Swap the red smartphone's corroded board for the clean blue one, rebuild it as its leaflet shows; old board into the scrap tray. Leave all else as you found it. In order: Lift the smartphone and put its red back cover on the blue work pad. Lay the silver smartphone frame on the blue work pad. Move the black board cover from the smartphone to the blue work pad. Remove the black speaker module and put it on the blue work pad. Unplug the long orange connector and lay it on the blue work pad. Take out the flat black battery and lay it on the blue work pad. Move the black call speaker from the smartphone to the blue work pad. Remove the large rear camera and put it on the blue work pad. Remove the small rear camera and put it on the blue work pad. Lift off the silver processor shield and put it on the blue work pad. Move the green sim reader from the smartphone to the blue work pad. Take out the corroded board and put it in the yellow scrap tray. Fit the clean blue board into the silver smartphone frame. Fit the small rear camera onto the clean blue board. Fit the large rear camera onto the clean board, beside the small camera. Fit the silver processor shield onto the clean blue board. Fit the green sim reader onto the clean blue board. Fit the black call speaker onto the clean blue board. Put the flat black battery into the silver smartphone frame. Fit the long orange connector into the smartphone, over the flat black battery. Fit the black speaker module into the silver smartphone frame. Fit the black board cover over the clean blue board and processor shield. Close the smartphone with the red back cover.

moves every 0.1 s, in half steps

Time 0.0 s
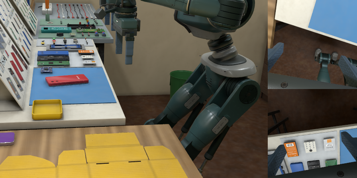C520 R481586668500600500527500404110e483549741 L496589555500600500473500596110e567545533

hold
hold
L495502502499502502500
L489504503499504506500
L481504506499506511500
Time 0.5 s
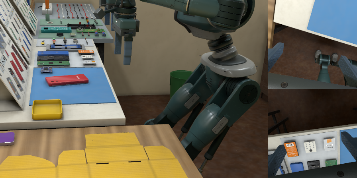C520 R481587668500600500527500404110e483549741 L495589555497600499475500597110e566545533

L472506505500510513500
L463506509499514518500
L457506513496516523500
L452504517496518528500
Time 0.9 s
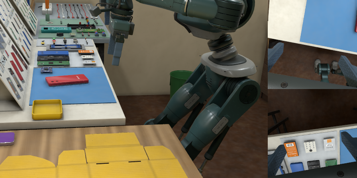C520 R481586668500600500527500404110e483549741 L486590557482598498485499599110e566546533

L443504521497522530500
L438500526495526534500
L435496531493528537500
L430488537493532542500
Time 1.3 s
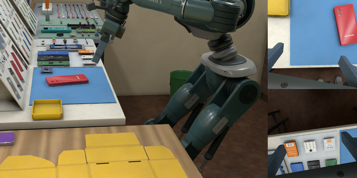C520 R481586668500600500527500404110e483549741 L473590563458591500505502600110e564548533

L429480543491536545500
L431472551489540549500
L433462559487544552500
L438452568485546558500e494506503
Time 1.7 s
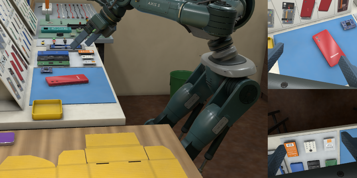C520 R481586668500600500527500404110e483549741 L460585573433574509529514595110e562551534

L445442575481548560500e493506501
L457428583476552564500
L470420588473554570500
L487412595469556574500
